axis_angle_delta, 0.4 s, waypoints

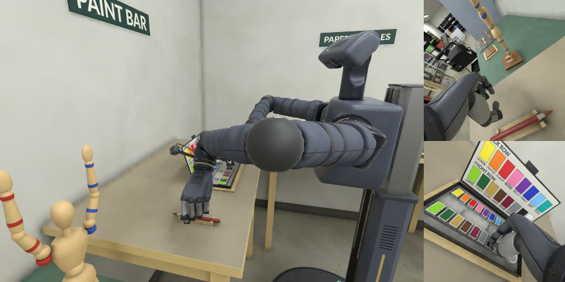R 478 -62 28, -1 0 -100, 100 7 -1, 0, tips 11 40 123, 18 47 124, 6 45 65, -10 42 58, -22 41 52. L 460 388 51, 0 5 -100, 7 -100 -5, 9, tips 18 -30 107, 18 -64 108, 7 -44 74, -9 -40 66, -21 -39 60. Camera 226 866 433, 33 -90 -28, -94 -34 -1

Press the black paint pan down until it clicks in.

right position: 0.1 0.3 0.8; rotation: -0.44 0.88 -0.20 0.7; thumb: 0.5 0.7 -0.2; index: 0.0 -0.3 -0.2; middle: 0.0 0.0 0.0; ring: 0.0 0.0 -0.1; little: 0.0 0.0 0.0
left position: 0.3 -0.1 -0.2; rotation: 0.24 0.97 -0.07 0.3; gripper: 0.7; thumb: -0.1 0.0 -0.1; index: 0.0 0.3 -0.1; middle: -0.1 0.0 -0.1; ring: -0.1 0.0 0.0; little: 0.0 0.0 -0.1
